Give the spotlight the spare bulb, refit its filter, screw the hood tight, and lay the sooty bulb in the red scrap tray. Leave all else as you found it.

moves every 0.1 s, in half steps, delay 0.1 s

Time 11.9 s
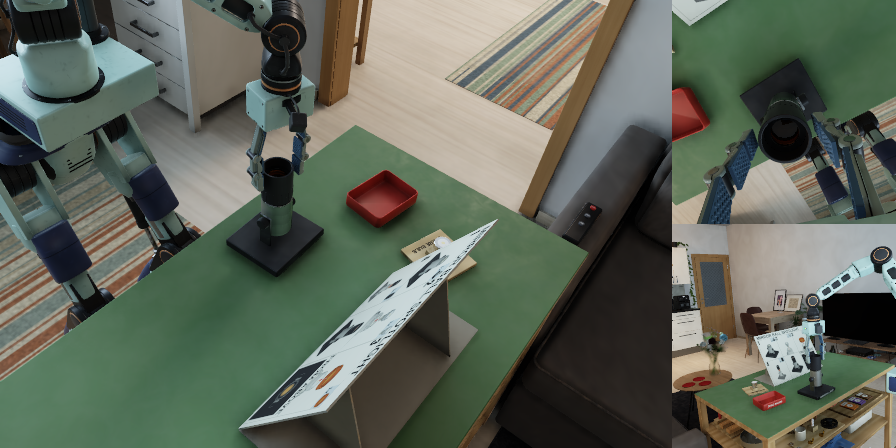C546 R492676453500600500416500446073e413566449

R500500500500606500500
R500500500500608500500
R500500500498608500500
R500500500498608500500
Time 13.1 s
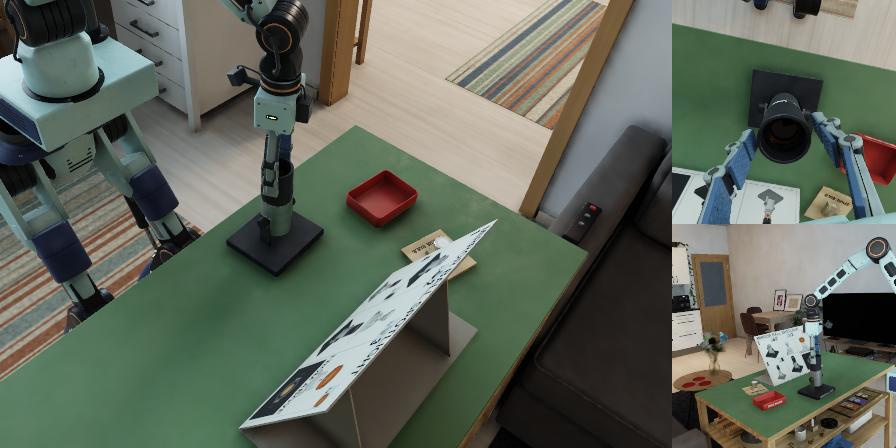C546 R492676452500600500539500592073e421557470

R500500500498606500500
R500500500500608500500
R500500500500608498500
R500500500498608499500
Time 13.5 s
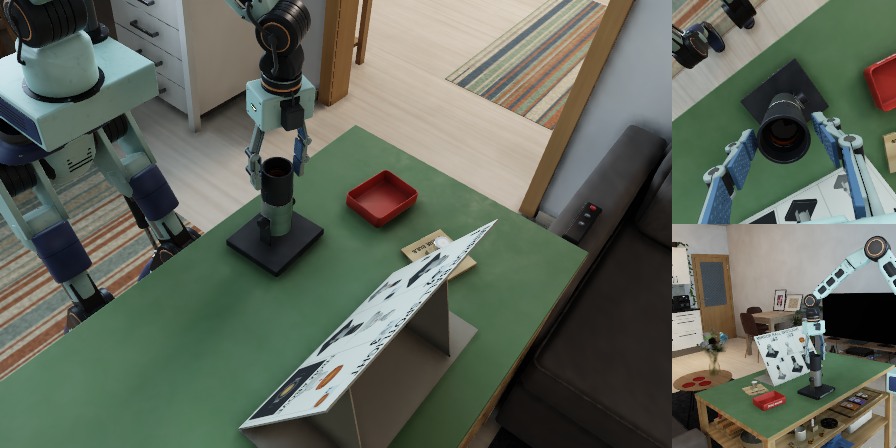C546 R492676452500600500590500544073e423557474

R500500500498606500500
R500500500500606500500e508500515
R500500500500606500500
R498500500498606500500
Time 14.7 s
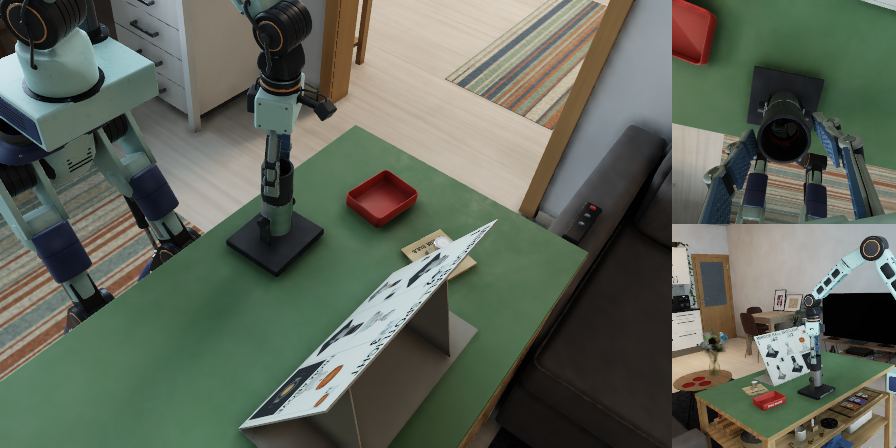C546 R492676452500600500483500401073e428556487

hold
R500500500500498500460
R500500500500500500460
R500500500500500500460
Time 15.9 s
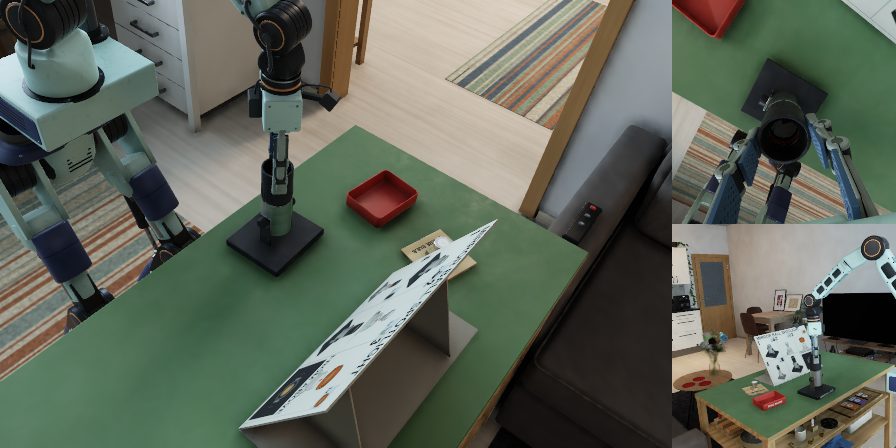C546 R492676452500600500526500404056e427556485

R500500500502394500500
R500500500502392500500
R500500500502392501500
R500500500502394501500
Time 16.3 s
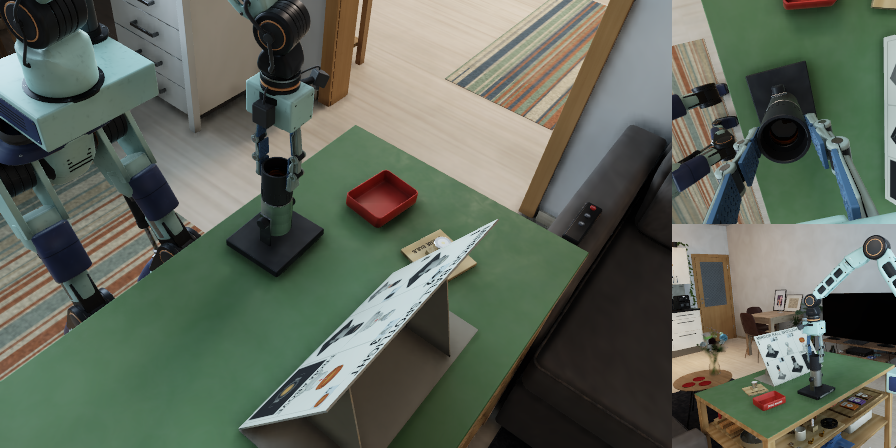C546 R492676452500600499588499452056e425556481

R498500500502394501500
R498500500502394501500
R500500500500392502500
R500500500500392502500
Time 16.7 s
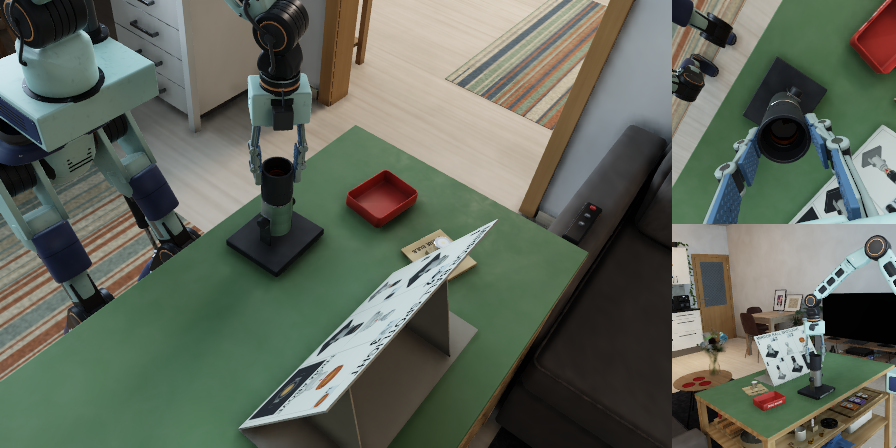C546 R492676452501600500595499531056e423556476

R500500500500392502500e491506471
R498500500500392502500
R498500500500394502500
R498500500500394502500
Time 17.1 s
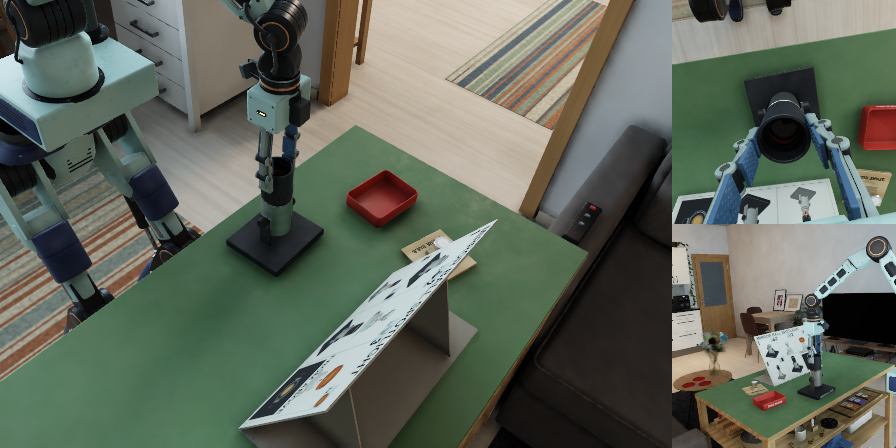C546 R492676452501600500543500590056e421557471

R498500500500392502500
R498500500500394502500
R498500500500392502500
R498500500500392502500
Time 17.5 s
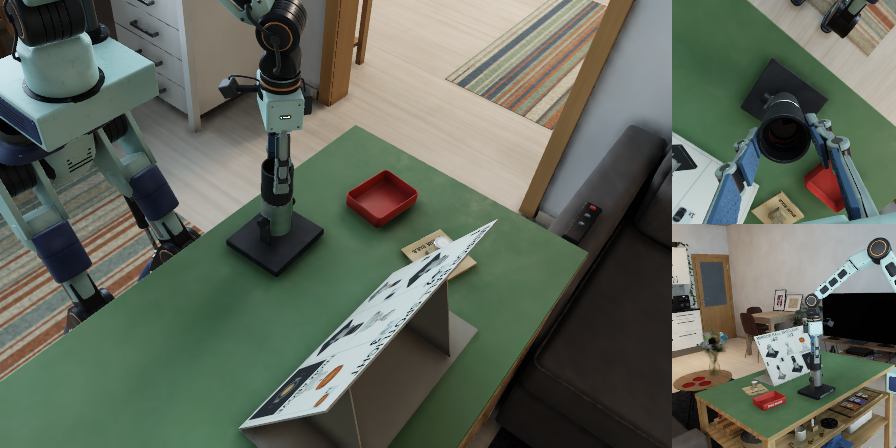C546 R492676452500600500464500593056e419558466

R498500500500394502500e490512465
R498500500502392501500
R498500500502392501500
R500500500502394501500
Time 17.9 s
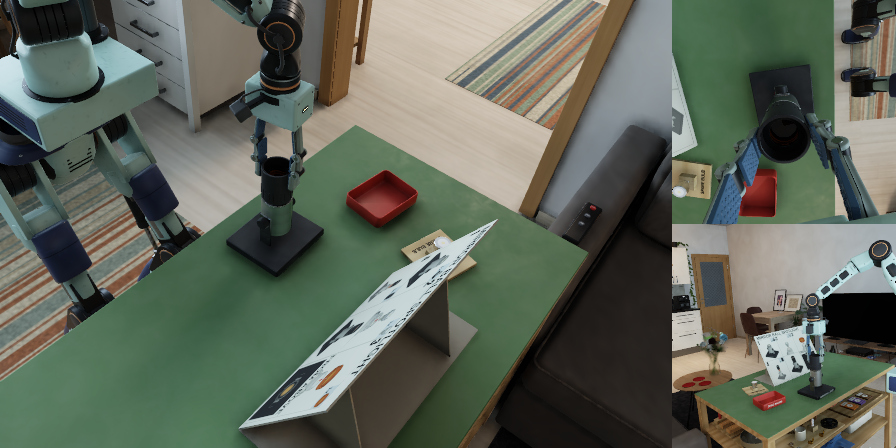C546 R492676452501600500408501538056e416560459

R500500500502394501500
R500500500500392502500
R500500500500392502500
R500500500500392502500
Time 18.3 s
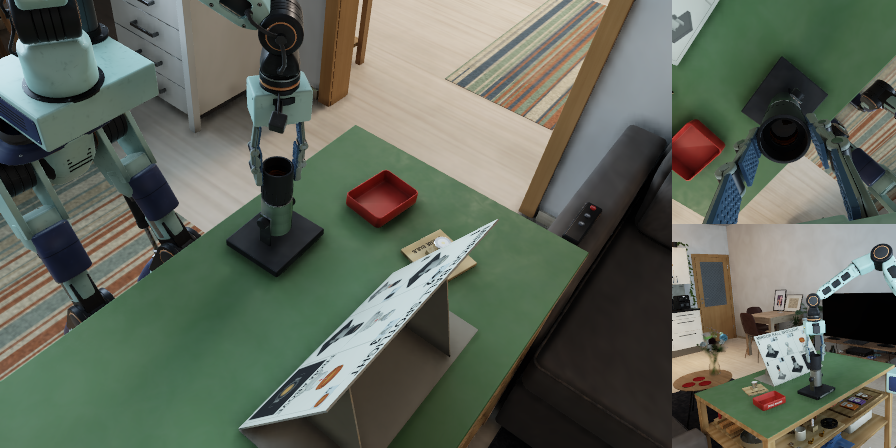C546 R492676452501600500409501460056e414564452

R500500500500392502500e492530459
R500500500500394502500
R500500500500394502500
R500500500500400502500
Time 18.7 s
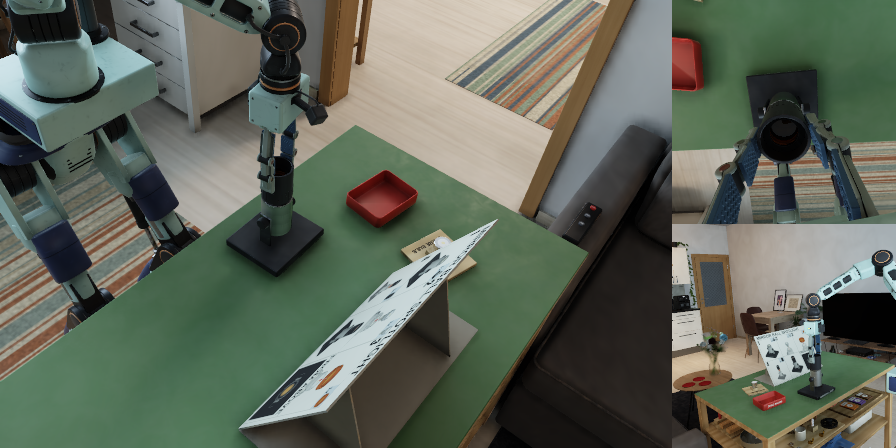C546 R492676452500600500466500406056e412569444

R500500500500438500500
R500500500500478500500
hold
hold
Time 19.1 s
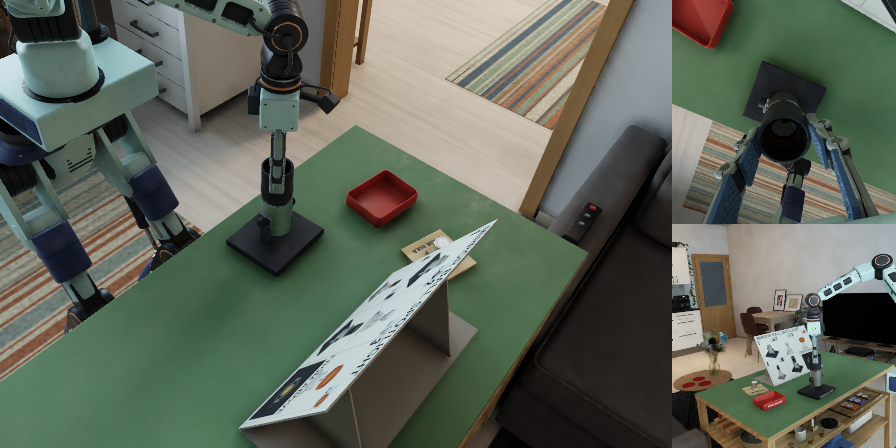C546 R492676452500600500504500400056e411573439

R500500500500500500517
hold
hold
hold
hold
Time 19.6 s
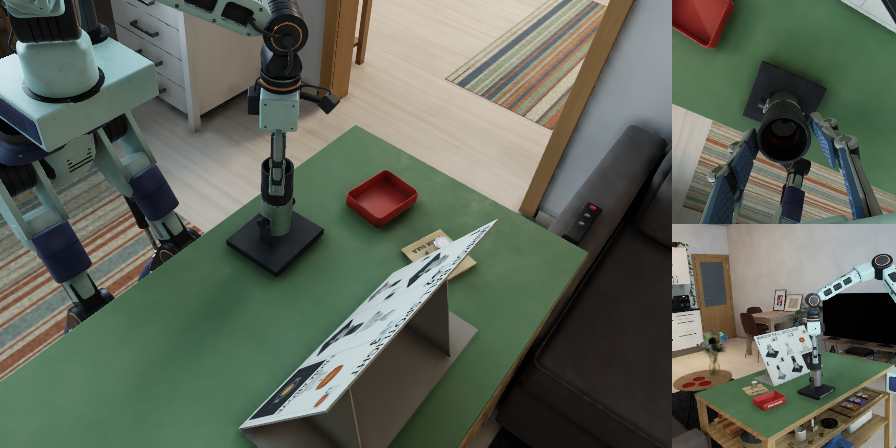C546 R492676452500600500504500400073e411573439

hold
R500500500500508500500
R500500500500546500500
R500500500500586500500
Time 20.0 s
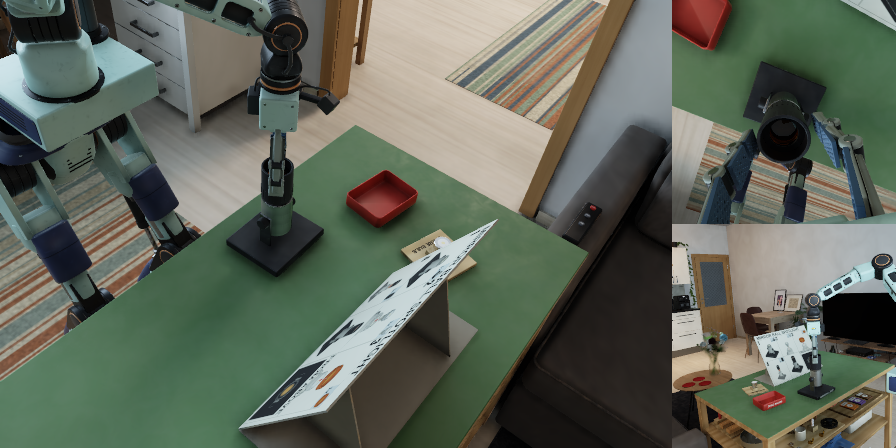C546 R492676452500600500490500401073e411572441

R500500500498604500500
R500500500498606500500e508474533
R500500500500606498500
R500500500500608498500
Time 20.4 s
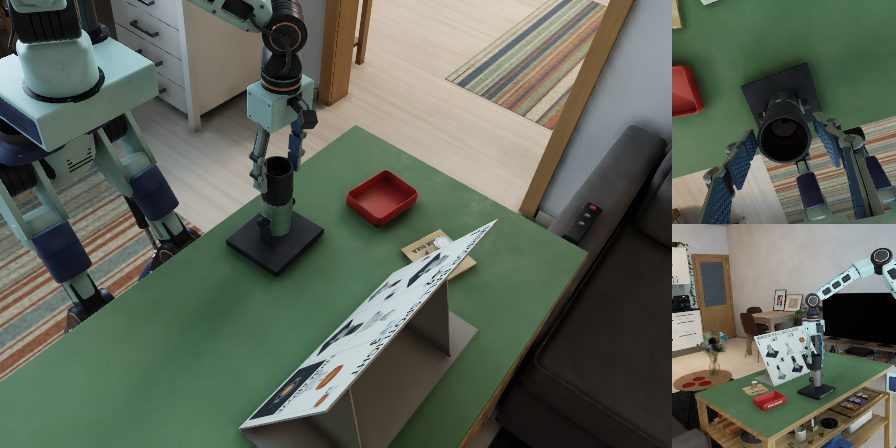C546 R492676452500600500428500431073e413568446

R500498502498606500500
R500498500498606500500
R500500500500606500500
R498500500500608500500
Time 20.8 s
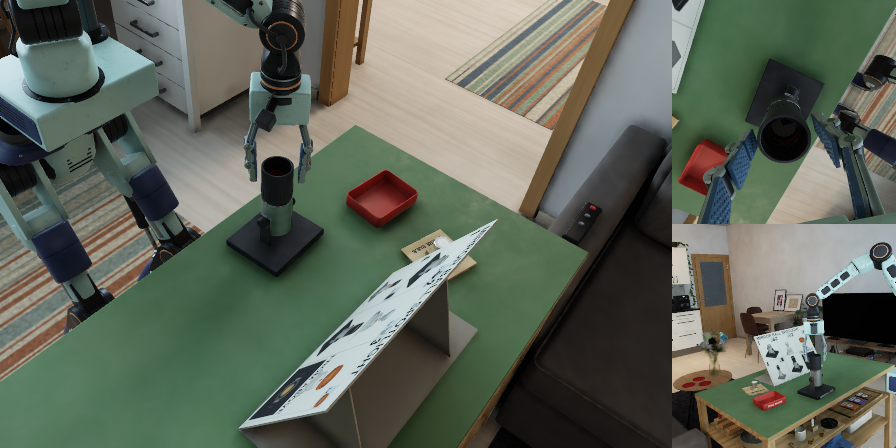C546 R492676452500600500400500505073e415562455

R500500500500606500500
R500500500498606500500
R500500498498608500500
R500500500500608500500
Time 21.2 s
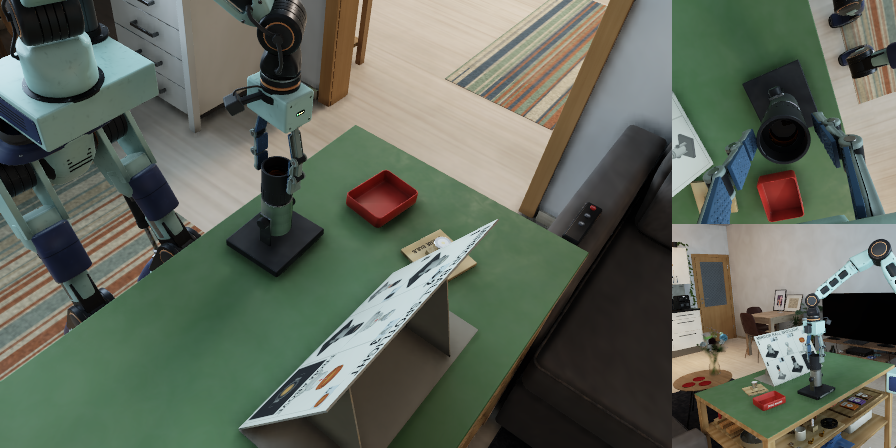C546 R492676452500600500435500576073e418559462

R500500500500606500500
R500500500498608500500e507494521
R500500500498606500500
R500500500500606500500
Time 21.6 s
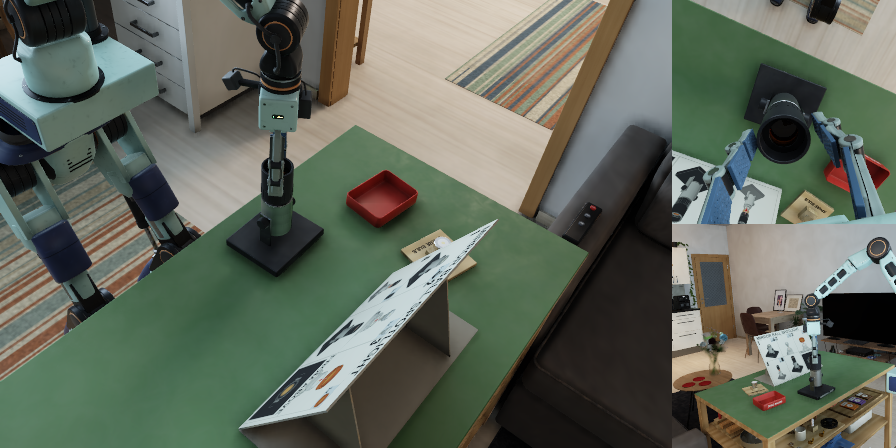C546 R492676452500600500510500600073e420558468

R500498502500606500500
R500500500498606500500
R500500500498606500500
R500500500500608498500
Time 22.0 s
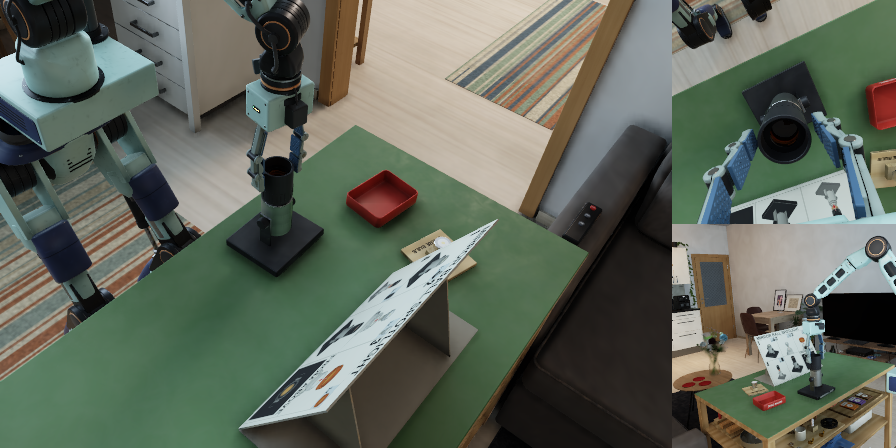C546 R492676452500600500579500562073e422557473

R500500500498606499500
R500500500498606500500
R500500500500606500500
R500500500500606500500
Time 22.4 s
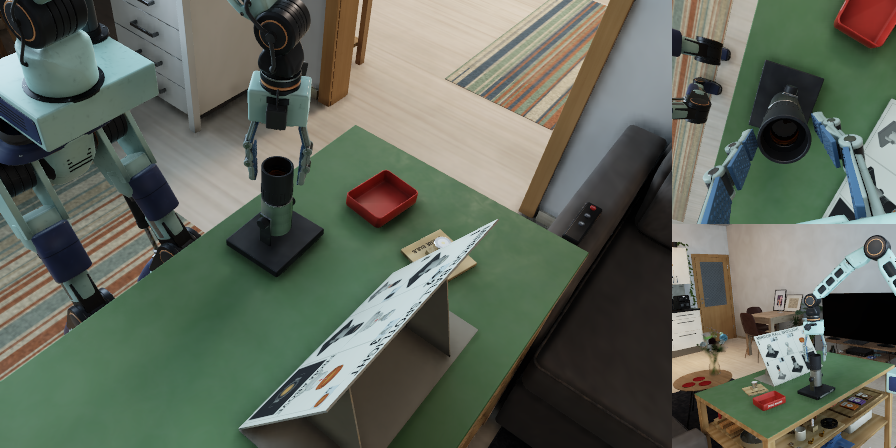C546 R492676453500600500599500485073e424556478

R500500500500606500500
R500500500498608500500
R500500500498608500500e506500515
R500500502498606500500
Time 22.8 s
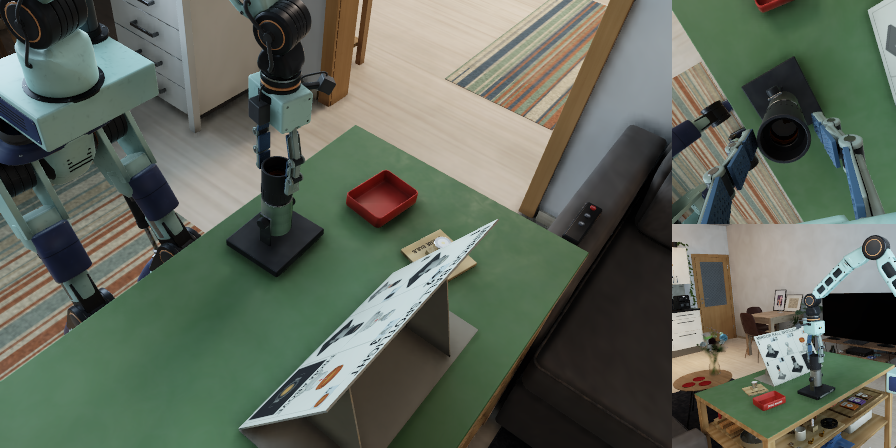C546 R492676452500600500557500418073e426556482

R500500500500606500500
R500500500500598500500
R500500500500562500500
R500500500498522500500
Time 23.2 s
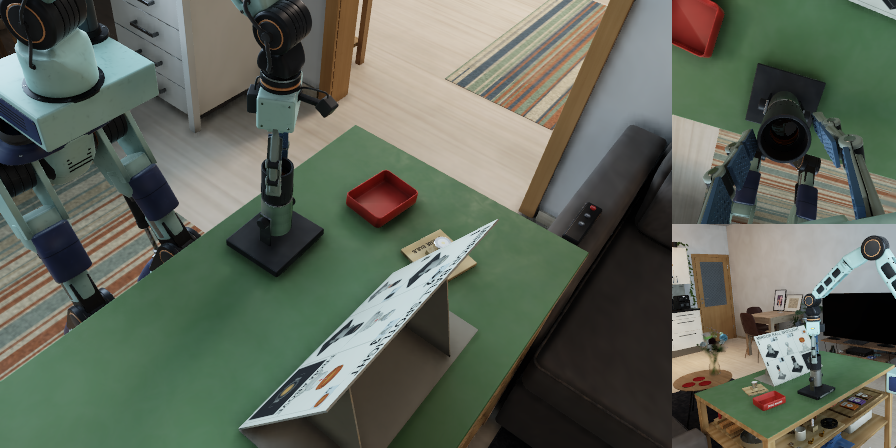C546 R492676453500600501484501401073e428556486

hold
hold
R500500500500500500460
R500500500500500500460
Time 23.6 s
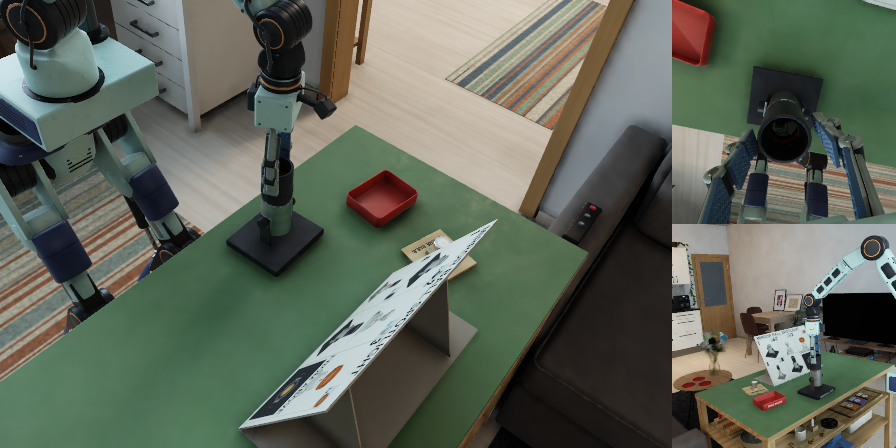C546 R492676453500600500482500402071e428556487

R500500500500498500460
R500500500500498500460
R500500500500500500490
R500500500502500500490
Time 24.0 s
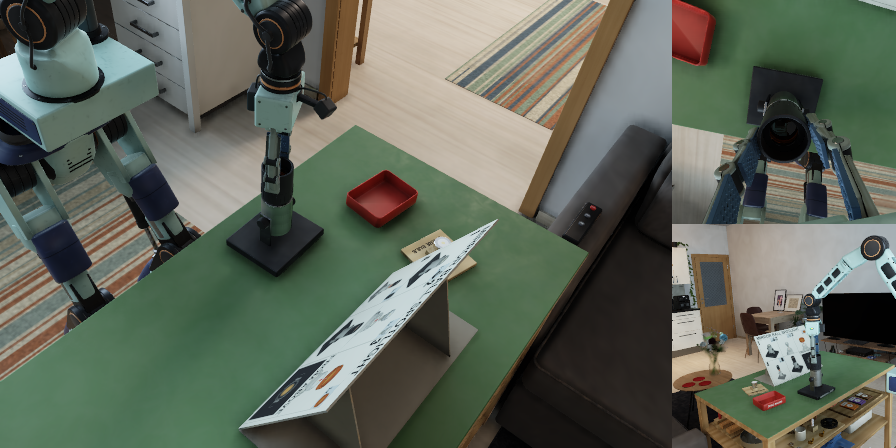C546 R492676452500600500483500401057e428556487

R500500500502494500490
R500500500500456500500
R500500500502414500500
R500500500502396500500
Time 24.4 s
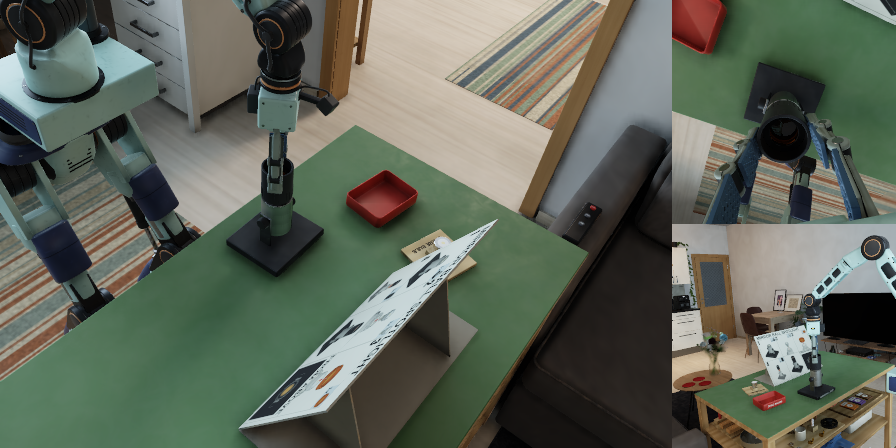C546 R492676452500600499516500401057e427556485

R500500500502394500500
R500498500502394501500
R500498500502394501500
R500498502502394501500
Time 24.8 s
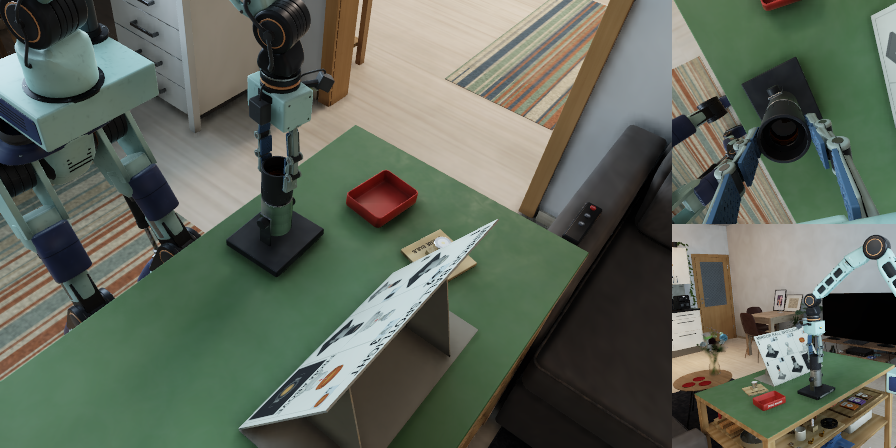C546 R492676452501600499582499443057e425556481

R500498502502392501500
R500498502503392503500
R500498500503392503500e491504471
R500498500503394503500
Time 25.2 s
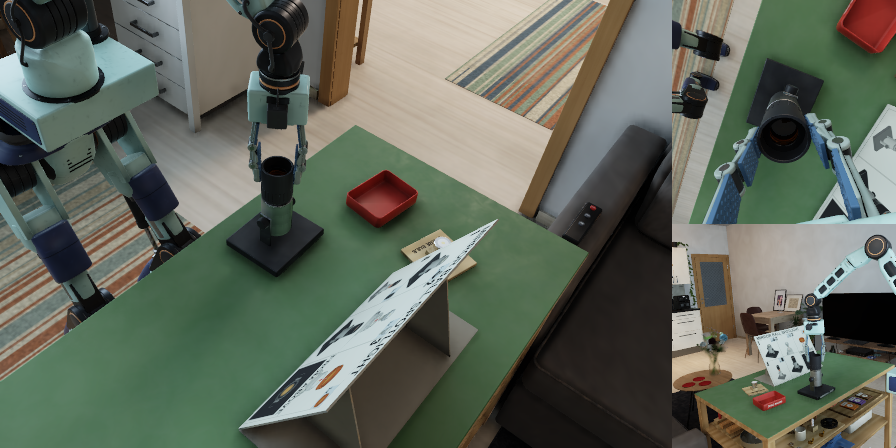C546 R492675452501600499598499521057e422556476

R498498500501394504500
R499498502500392502500
R499496502500394502500
R498496500500394502500
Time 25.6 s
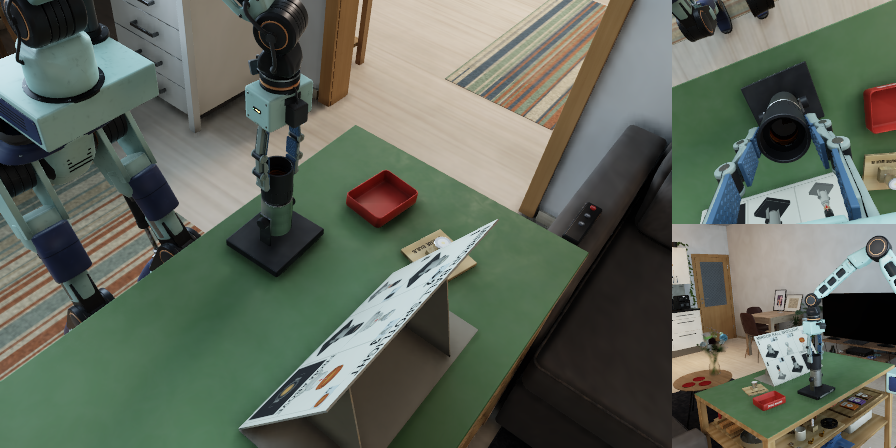C546 R492675452501600500560499580057e421557473

R498496500500394502500
R498496500500392502500
R498496500500392500500e489506472
R498496500500392500500
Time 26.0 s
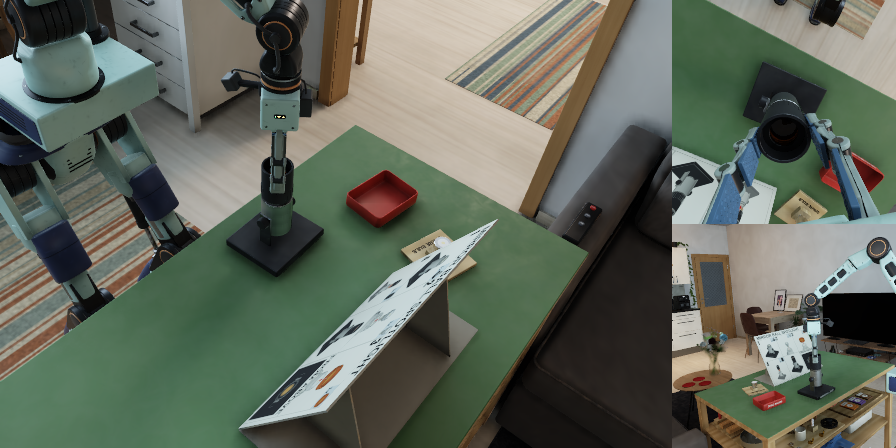C546 R492675452500600500483500599057e419558468

R498496500500394500500
R498496500500394500500
R498496500500392500500
R498496500500394500500
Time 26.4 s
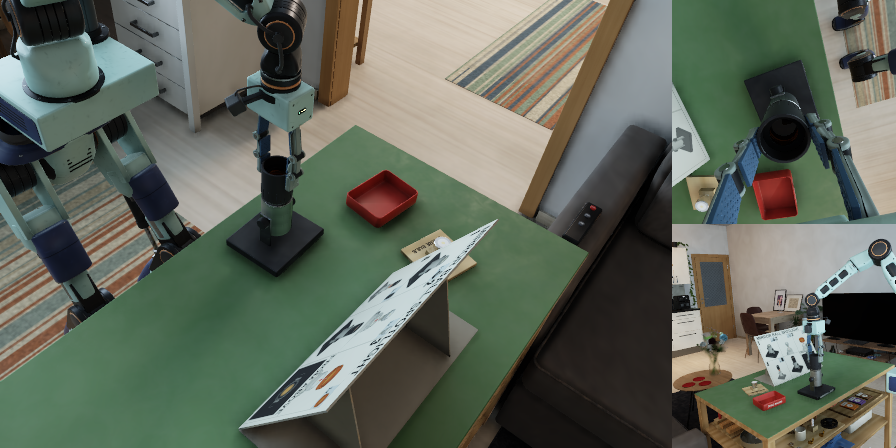C546 R492675453500600500417500556057e417559462

R498494500502394501500e487516462
R500494500502392501500
R500494500502392501500
R500494500500394502500
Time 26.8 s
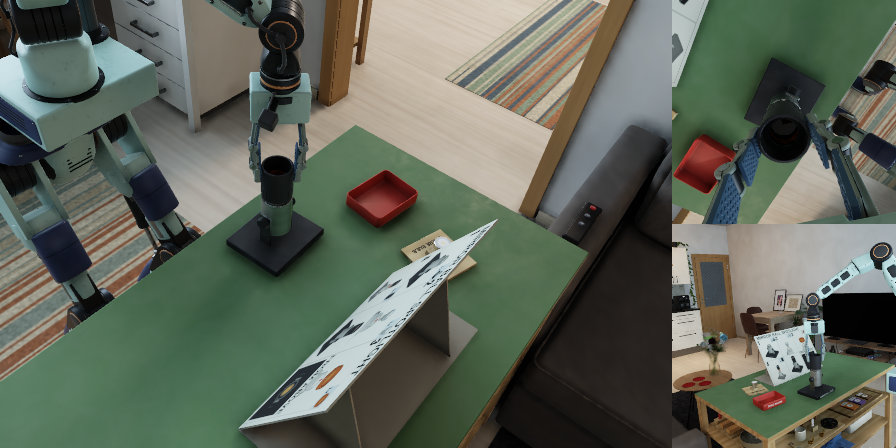C546 R492675453500600500405500469057e414563453

R500494500500392502500
R500494500500394502500
R500494500500392500500
R500494500500392500500e488532460
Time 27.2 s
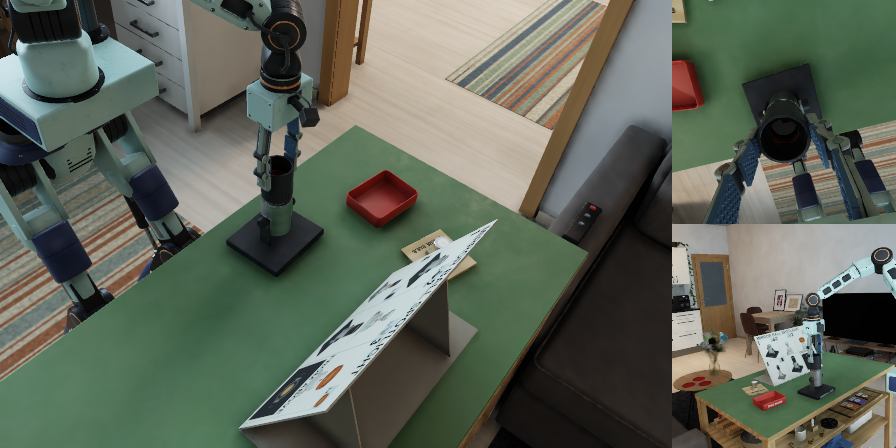C546 R492674452500600500457500410057e412568445

R500498500500400500500
R500502500500440502500
R500500500500478500500
hold
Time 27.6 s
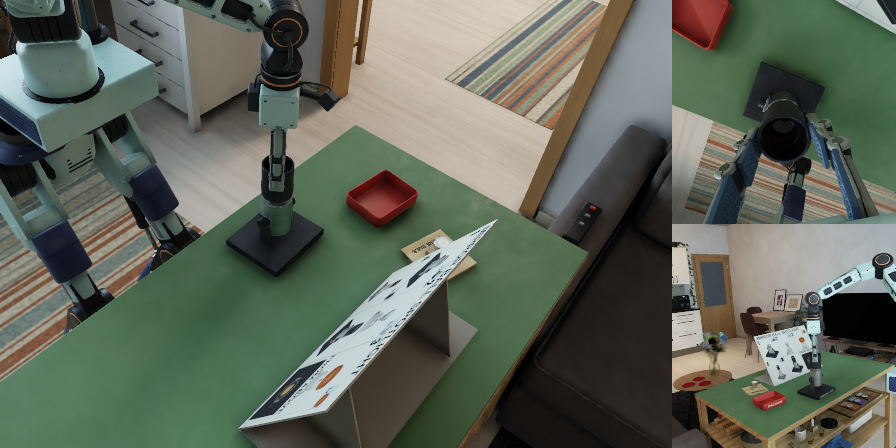C546 R492674452500600500504500400057e410573440

hold
R500490500
R498480500
R498470500e490500494
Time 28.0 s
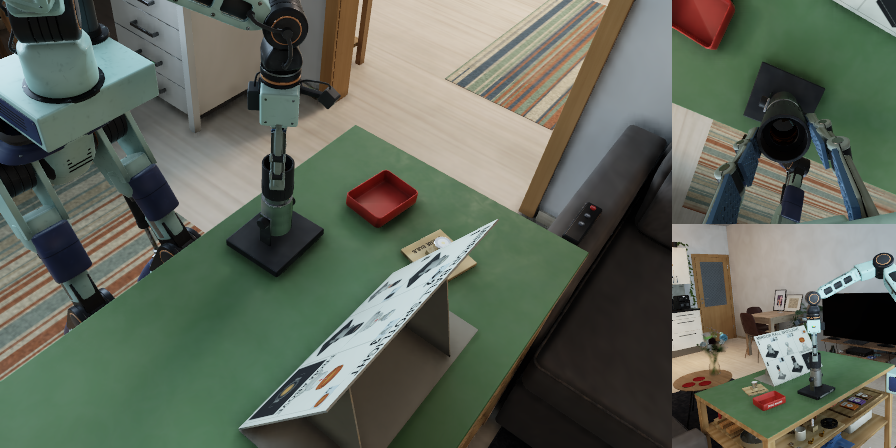C546 R492673452500600500504500400057e410572440

R500462500e489508486
R500456500e490502494
R502452500500502502500
R509448488500508502500
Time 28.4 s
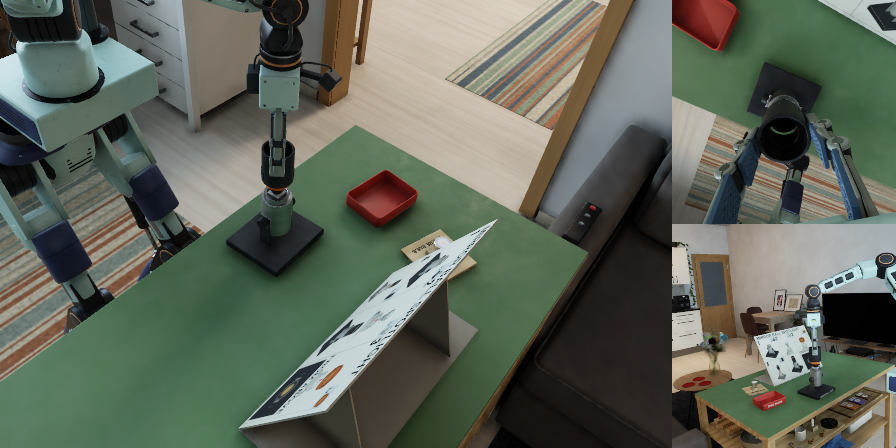C546 R492662452500600500503500400057e407571439

R520456473500514500500
R538482450500518500500
R554508432500522500500
R557540427500526500500
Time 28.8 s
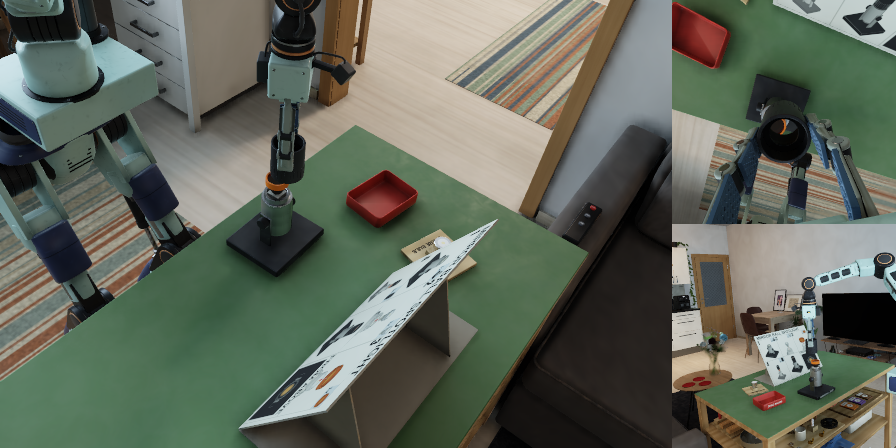C546 R498657445500600500492500400057e410572440

R550562433498526499500
R543576445498526499500
R537586454498526499500
R528596463498526499500
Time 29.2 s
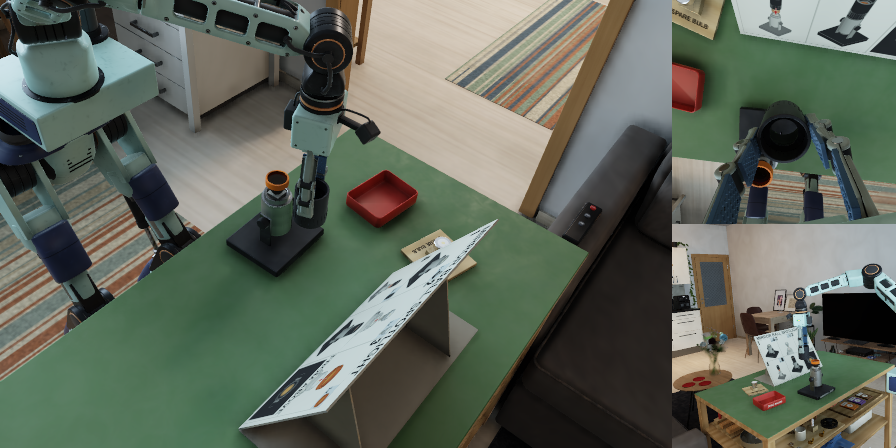C546 R509674430499600501470500404057e424586435

R522600472497526497500e526552481
R516600482497526497500
R510600489500524498500
R505586495500520498500
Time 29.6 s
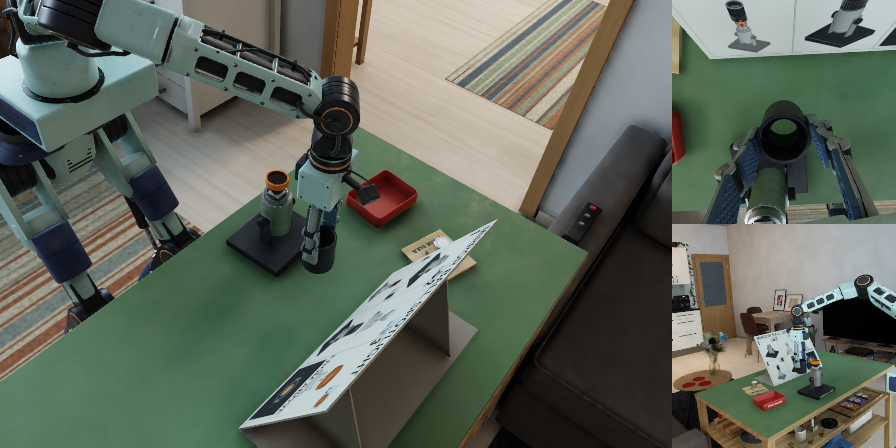C546 R513693425499600500454500411057e429595432

R501568498500516498500
R500544500
R500526500500504500500
R500516500
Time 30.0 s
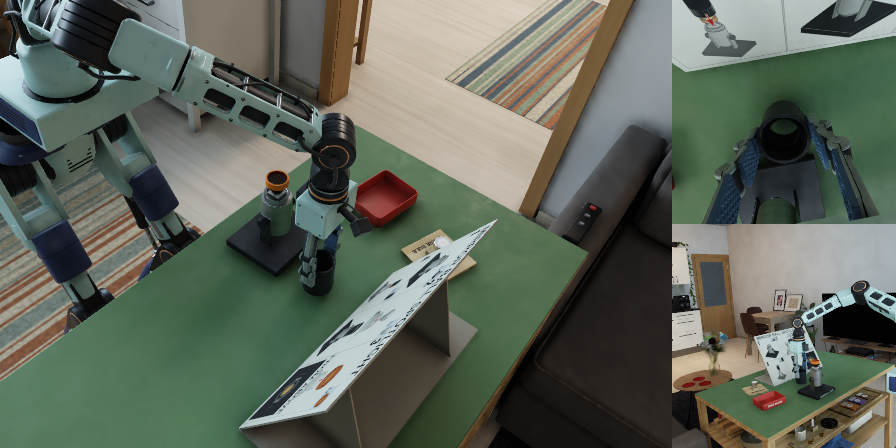C546 R513707425500600500446500416057e432602431

R500512500
R500506500
R500504500
hold
hold
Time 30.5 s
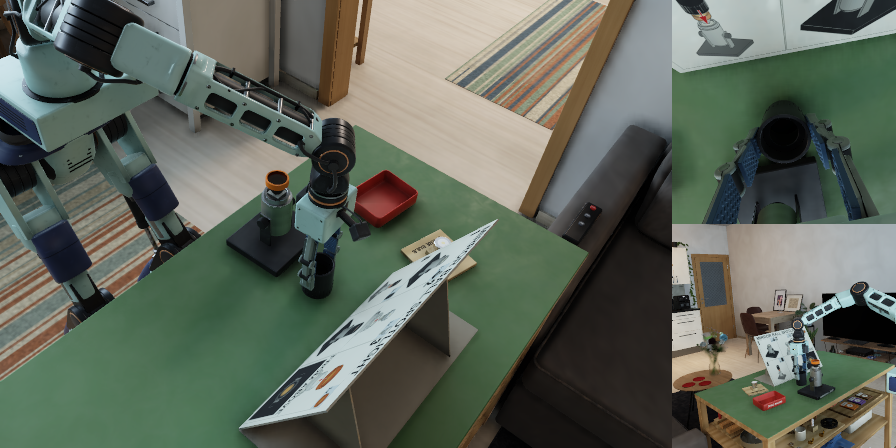C546 R513708425500600500445500416057e433603431

R500504500500498500523
hold
hold
hold
hold
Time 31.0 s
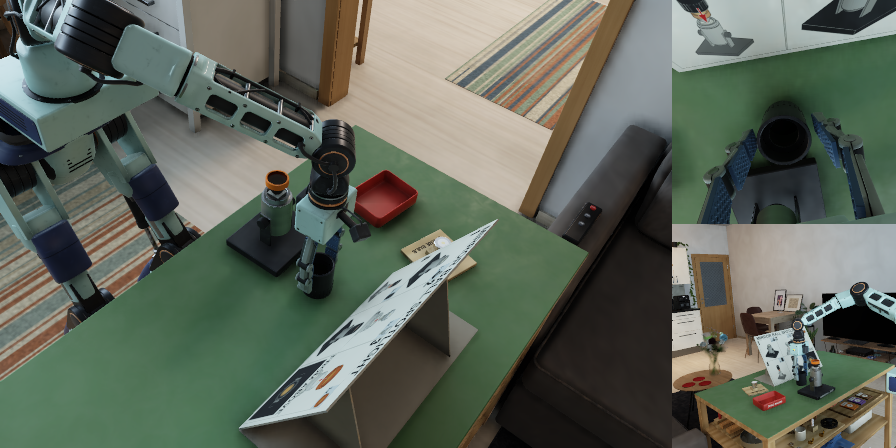C546 R513708425500600500446500416079e433603430

hold
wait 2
R500490500
R500478500
R500466500
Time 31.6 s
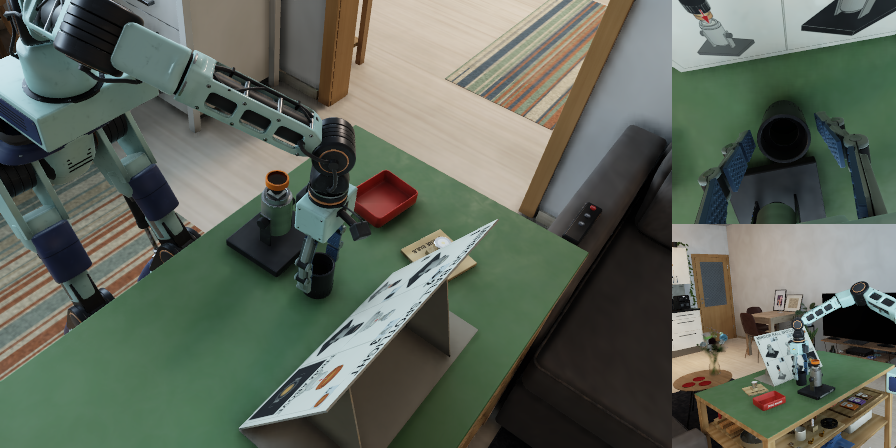C546 R513707425500600500446500416080e432603431

R498458500500500498497
R495444505494500493500e469458501
R491434512491498486496e452438505
R481420525489496478500
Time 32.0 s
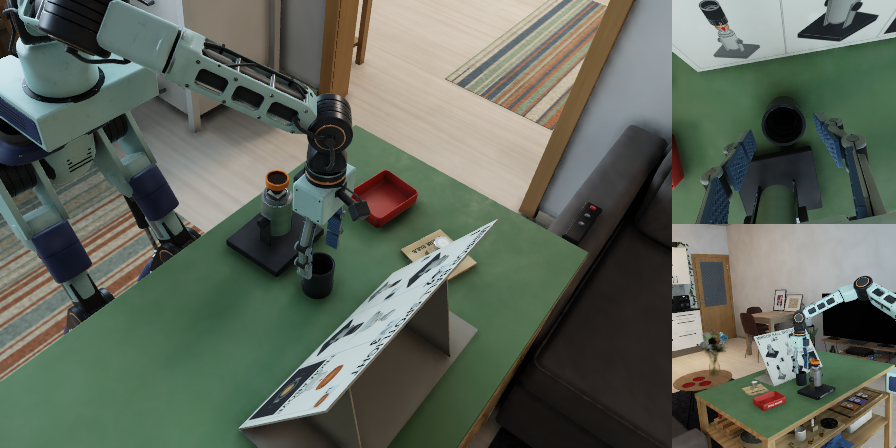C546 R512694426506600496447500415075e426593432

R472416537486496475500
R462420548486496475500
R457426555486496477495
R454432560486496477500
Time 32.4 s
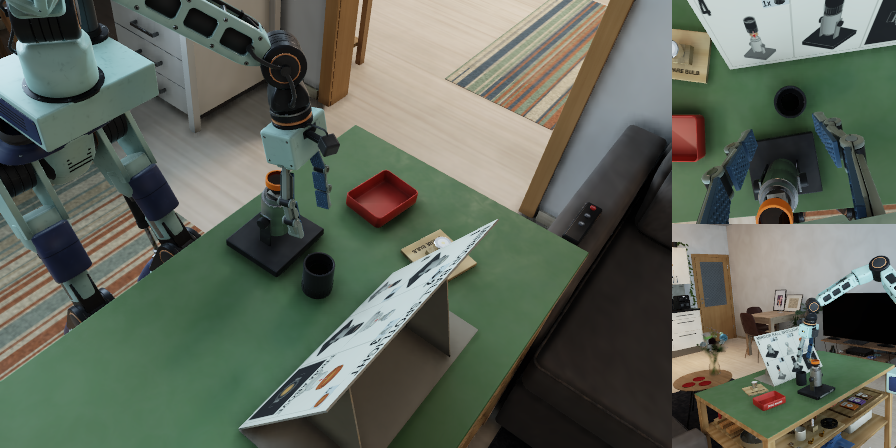C546 R506679434523596487449500414073e413575438

R453438564486494477497
R452452565488494476500e432420604
R453468560489496480500e446434613
R465494543492498485500
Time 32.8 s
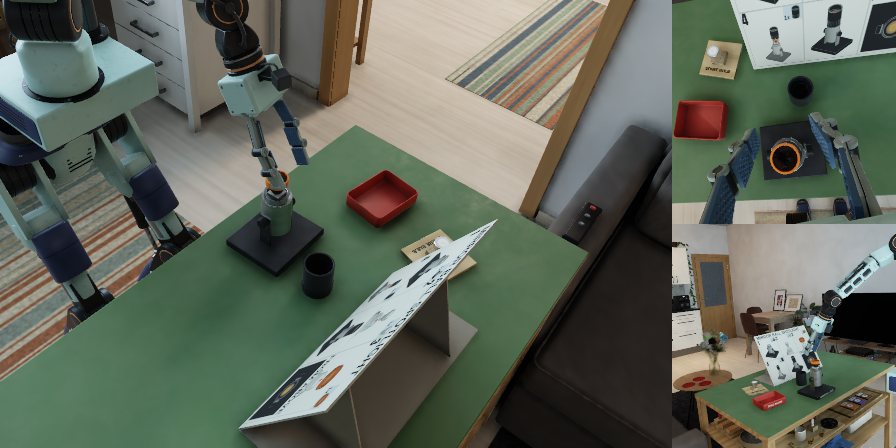C546 R495667448541588478452500412067e397555459

R481514525496498491500
R494514510499498496500
R499506502
hold
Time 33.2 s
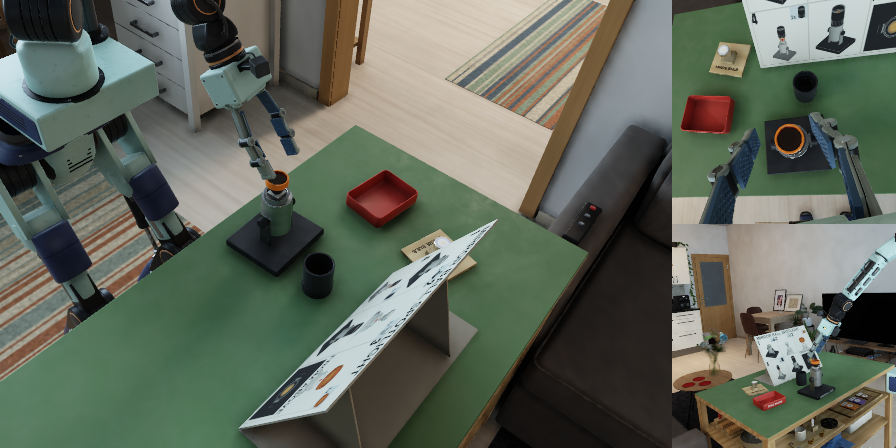C546 R491668453547585475453500412067e394548475

hold
R500510500500500500497
R500520500
R500530500500500500497
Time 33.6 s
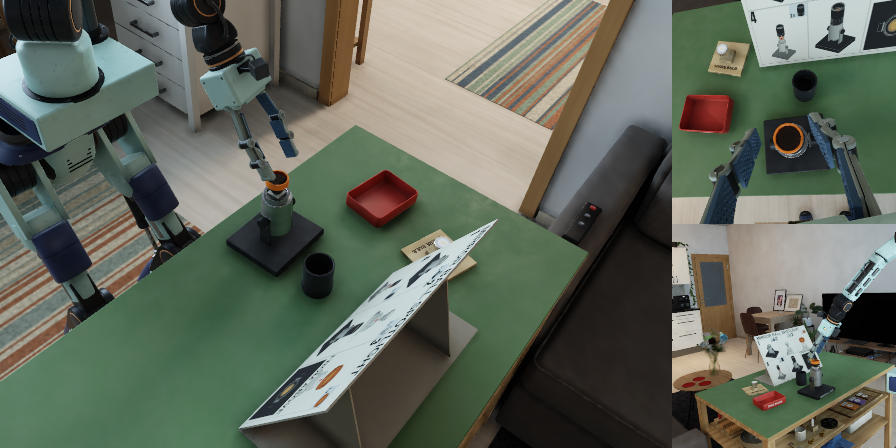C546 R491669453547585476453500412064e395548475

R498532500500500500496
R498528500
R500520500
hold
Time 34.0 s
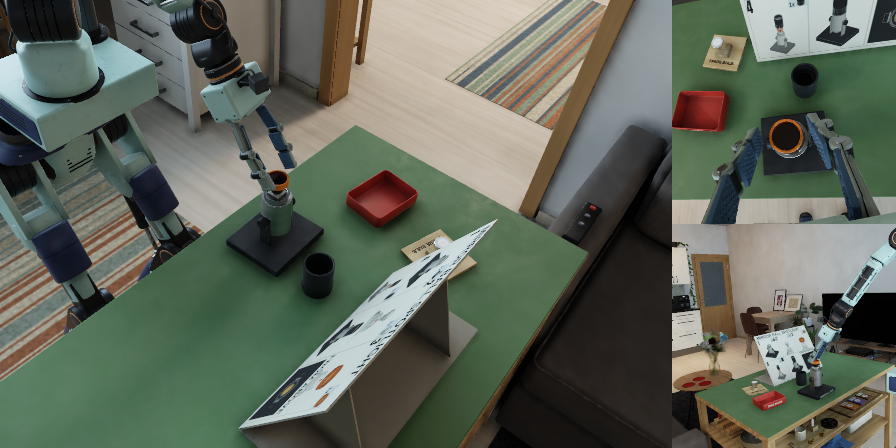C546 R491676453547585476453501411060e399550471

R500502500
hold
hold
R500500500500500500460
R500500500500500500460
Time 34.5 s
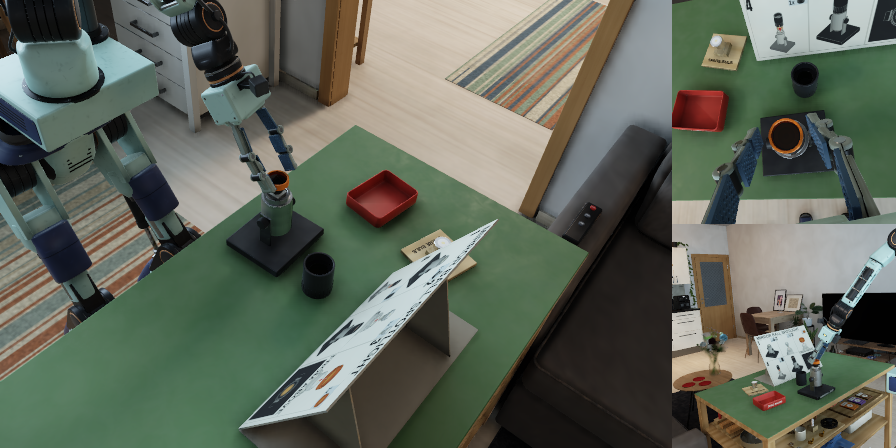C546 R491676453547585476453500412060e400551470

R500500500500500500460
R500500500500500500460
R500500500500500500460
R500500500500500500490
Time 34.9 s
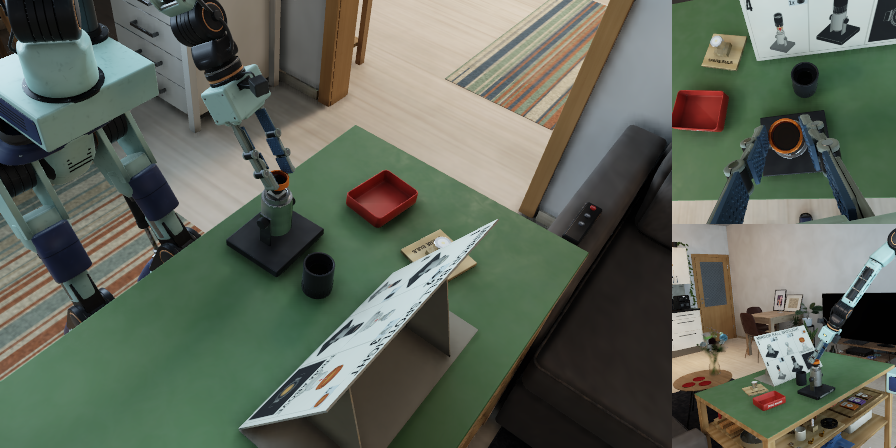C546 R491676453547585476453500412042e400551470

R500500500500500500490
R500496500500500500490
R500492500
R500486500
